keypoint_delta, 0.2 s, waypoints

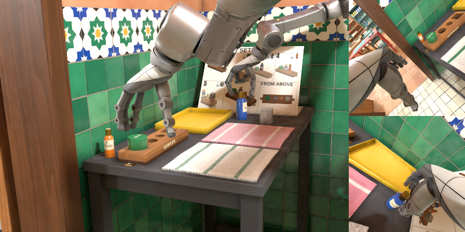R 249 258 1521, 0 100 0, -90 0 43, 57, tips 13 15 134, 25 88 135, 7 88 135, -11 44 71. L -59 208 828, 0 100 0, 79 0 -61, 104, tips 9 10 133, 25 -112 135, 6 -113 135, -11 -113 131. Base. Camera 1186, -1 22 98, 100 4 0

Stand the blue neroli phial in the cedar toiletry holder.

R500541500496500502505499500t499501500i500499500m500499500r500500501 L500500500500500499500500499 B500499500
